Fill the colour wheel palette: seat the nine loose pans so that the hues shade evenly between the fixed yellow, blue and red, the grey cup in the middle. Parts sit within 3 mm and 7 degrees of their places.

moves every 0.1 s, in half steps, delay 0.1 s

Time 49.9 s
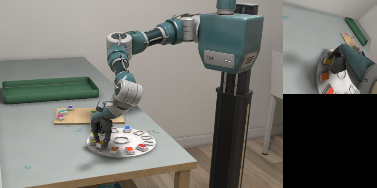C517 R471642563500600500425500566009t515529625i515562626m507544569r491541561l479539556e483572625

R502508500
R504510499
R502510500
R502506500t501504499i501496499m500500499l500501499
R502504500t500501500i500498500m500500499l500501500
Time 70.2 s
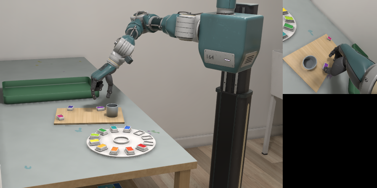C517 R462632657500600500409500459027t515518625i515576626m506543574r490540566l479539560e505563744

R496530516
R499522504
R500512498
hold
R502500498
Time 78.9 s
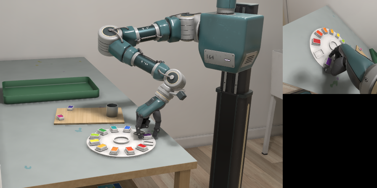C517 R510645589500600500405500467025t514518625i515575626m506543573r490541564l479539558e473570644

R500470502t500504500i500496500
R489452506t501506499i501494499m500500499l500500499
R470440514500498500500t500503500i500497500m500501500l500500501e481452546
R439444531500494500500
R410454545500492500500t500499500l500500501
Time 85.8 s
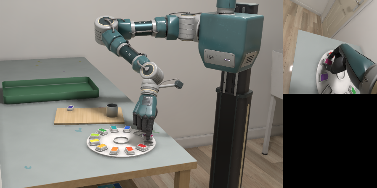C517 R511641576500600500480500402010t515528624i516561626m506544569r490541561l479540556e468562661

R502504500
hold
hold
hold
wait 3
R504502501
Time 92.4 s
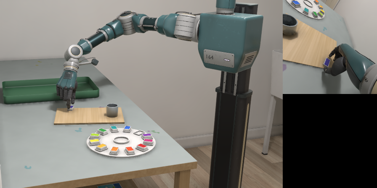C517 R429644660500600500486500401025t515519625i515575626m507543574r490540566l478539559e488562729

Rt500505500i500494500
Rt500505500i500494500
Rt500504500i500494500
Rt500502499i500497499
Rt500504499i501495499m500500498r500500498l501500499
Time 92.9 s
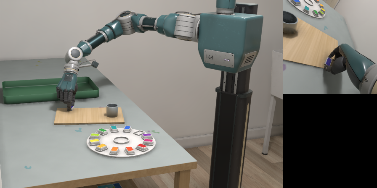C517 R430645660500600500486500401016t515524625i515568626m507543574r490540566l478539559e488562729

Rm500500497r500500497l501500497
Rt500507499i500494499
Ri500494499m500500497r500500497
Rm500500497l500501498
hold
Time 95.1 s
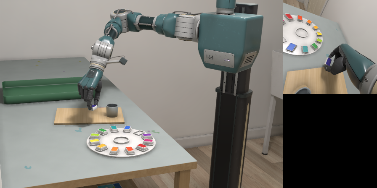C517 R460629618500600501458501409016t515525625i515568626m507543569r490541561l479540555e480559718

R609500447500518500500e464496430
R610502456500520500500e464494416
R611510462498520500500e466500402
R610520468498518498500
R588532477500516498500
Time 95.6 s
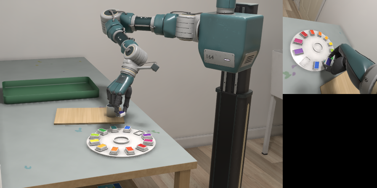C517 R492631603500600500442500419016t515525625i515568626m507543569r490541561l479540555e469560691

R563540485500512500500
R537540493500508500500
R519534497500506500500
R508524499
R504512501
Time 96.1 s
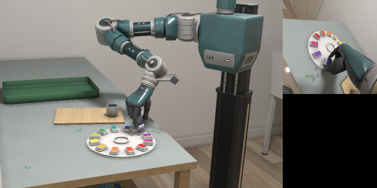C517 R504640600500600500435500424016t515525625i515568626m507543569r490541561l479540555e468566678

R502504500
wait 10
R502500500
hold
hold
hold
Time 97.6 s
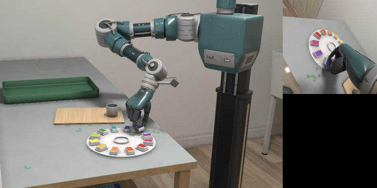C517 R504642600500600500434500425016t515525625i515568626m507543569r490541561l479540555e468567678

R502502498
R503506496
R503510496
R502510498
R502510500
R502508500t501504499i501495499
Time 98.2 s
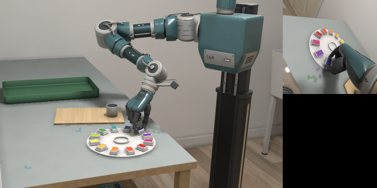C517 R504644599500600500434500425016t515525625i515568626m507543569r490541561l479540555e468568677

R502506500t500502500i500499500
Rt500499500i500501500
Rt500499500i500502500
Rt500498500i500502500
Rt500498500i500503500
R504500501t500494500i500506500m500500501r500500501l500500501
Rm500500502r500500502l500500502
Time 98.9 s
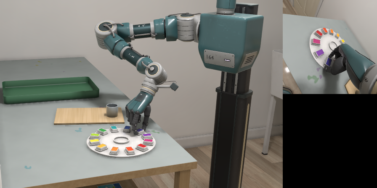C517 R503645600500600500434500425020t515522625i515571626m507543569r490541561l479540555e468569677

Rt500497500m500500504
Ri500501500r500500502l500500502
Rm499500503r500500502l500500502
R502496500i500499500r500500502
R502486500r500500502
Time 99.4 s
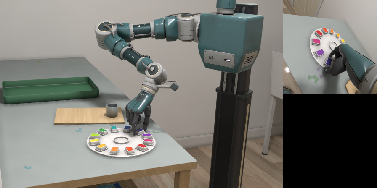C517 R504645600500600500434500425026t515518625i515576626m506543573r490541564l478540558e468569677

R500474500t500499500i500501500l500499501
R489458504500496500500t500493500i500507500r500499501e500468524
R472448510500492500500t500489500i500512500r500499501l501499501
R444448520500484500500
R419454530500478500500
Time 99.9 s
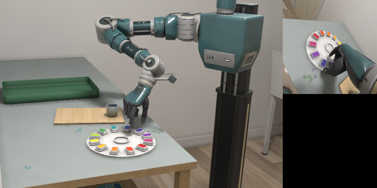C517 R500637600500600500437500423034t515513625i515581626m506543574r490540566l478539559e468563682

R409466543500478500500
R411480556500478500500
R426492574502476500500
R446498589502476502500
R471500601500476502500
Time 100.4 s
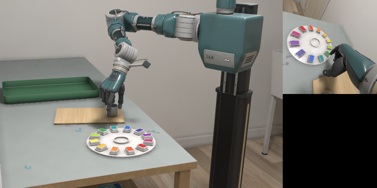C517 R476629617500600501456501410043t514507625i515587626m506543574r490540566l479539560e482560721

R488500605500478500500
R502500593500480500500e586516588
R509502574500484500500
R510502552502488500500
R507504535502492500500
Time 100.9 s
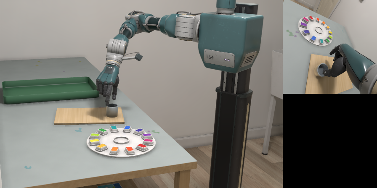C517 R474630641500600499472499404043t514507625i515587626m506543574r490540566l479539560e502563742

R505506519
R503506509
hold
hold
hold
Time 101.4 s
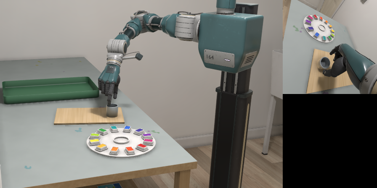C517 R475631645500600500475500403043t514507625i515587626m506543574r490540566l479539560e505563744

hold
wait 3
R504508499
R505518497
R504530499
R502538498t500502500
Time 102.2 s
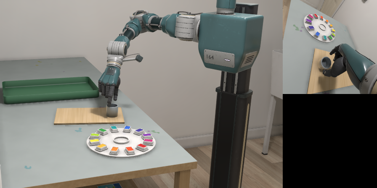C517 R475633645500600500475500403043t514507625i515587626m506543574r490540566l479539560e504562743

R502530498t500504500i500498500
R502514498
R502504498t500504500
Ri500498500
Rt500503500i500497500
Rt500503500
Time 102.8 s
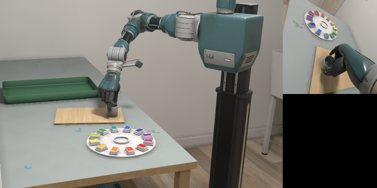C517 R475639645500600500474500403036t514513625i515584626m506543574r490540566l479539560e502562742

Ri500497500
Rt501503500i500497500
Rt501503500i500496500
Rt500503500i500495500
Rt500504500i500495500
Rt500500499i500494500
Rt500503499i500495499r500500499l500500499
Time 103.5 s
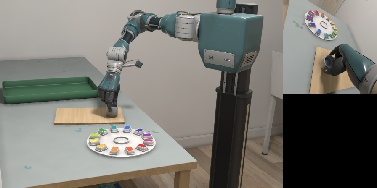C517 R475639645500600500474500403029t515517625i515578626m506543574r490540566l479539560e502562742

Rt500504499m501500498r500500498l500500498
Rt500507500i500496499m501500497r500500497l500500497
Rr500500497
R504496501m500500497l500501498
R504486499t501505499r500501498l500501498
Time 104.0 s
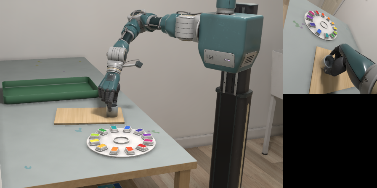C517 R475639645500600500474500403028t515517625i515577625m507543571r490540563l479539557e502562742

R503472496e509506505
R505454482e504510503
R509442465
R516446430
R523458398
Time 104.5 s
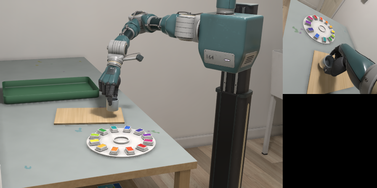C517 R476630641500600500474500403028t516517624i515577625m506543569r490541561l478540555e501563741

R524476382
R526490379
R526496379t499505500i501495500m500501499
R528500381e433478367
R528508381e445478364
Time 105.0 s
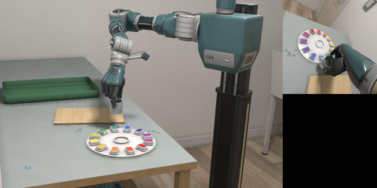C517 R481624610500600501475501403028t515517624i515577625m506543569r490541561l478540555e477558714

R527516385
R524530408
R518540436
R509540465
R504536486
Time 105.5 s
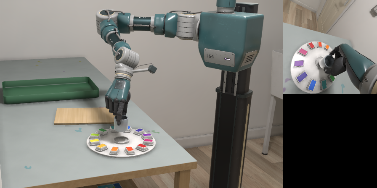C517 R487630583500600501475501403029t515517625i515577626m506544568r490541561l478540555e468557681

R502524498
R502512500
hold
hold
hold
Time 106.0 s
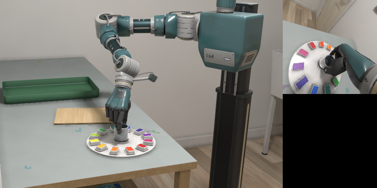C517 R487636581500600500475500403029t515517625i515577626m506544568r490541561l478540555e468561678

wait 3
R504502503
R503504505
R503506505
R504508503
R502510500
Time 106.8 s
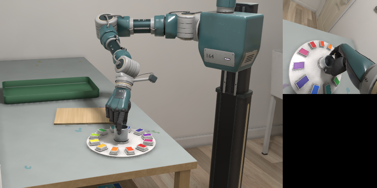C517 R487637582500600500475500403029t515517625i515577626m506544568r490541561l478540555e468562679

R502510498t501504499i500496499
R504506501t500501500i500499500
R504502501t500499500i500501500
R502500500t500498500i500501500
Rt500498500i500502500
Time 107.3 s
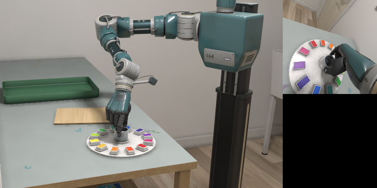C517 R487639582500600500475500403032t515515624i515580626m506544568r490541561l478540555e468562678

Rt500497500i500503500
Rt500494500i500505500m500500501r500500501l500500501
Rm500500503r500500502l500500502
Rm500499504r500499503l501499503
Rm500500504r500500502
Rm500500503r500500502l500499502
R504498501r500500502l500500502
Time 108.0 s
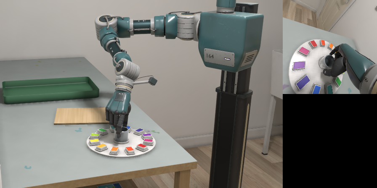C517 R487639582500600500475500403039t514510624i515584626m506543572r490540564l479539558e468562678

R504488501
R502472500
R502454502
R504436503t500497500i500504500
R507414505t500493500i500508500
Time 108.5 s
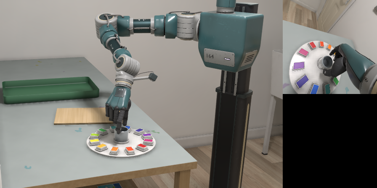C517 R487632582500600500475500403040t515509624i515584626m506544574r490540566l479539560e468559681

R512398512
R520400527
R532414541
R539448550
R539480552
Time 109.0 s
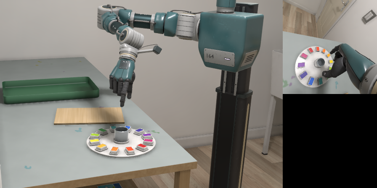C517 R491609588500600500475500403050t515502624i515592626m506544574r490540566l479539560e469552688

R532498543
R526500530
R518500517
R511500510
hold
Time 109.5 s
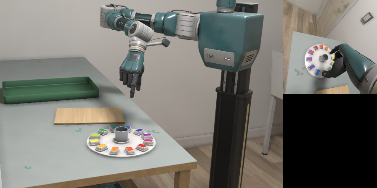C517 R499607598500600500475500403050t515502624i515592626m506544574r490540566l479539560e471552696

hold
hold
hold
hold
hold
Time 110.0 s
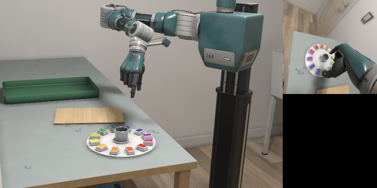C517 R499607598500600500475500403050t515502624i515592626m506544574r490540566l479539560e471552697

hold
hold
hold
hold
hold
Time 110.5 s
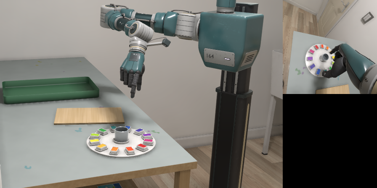C517 R499607598500600500475500403050t515502624i515592626m506544574r490540566l479539560e471552697

done
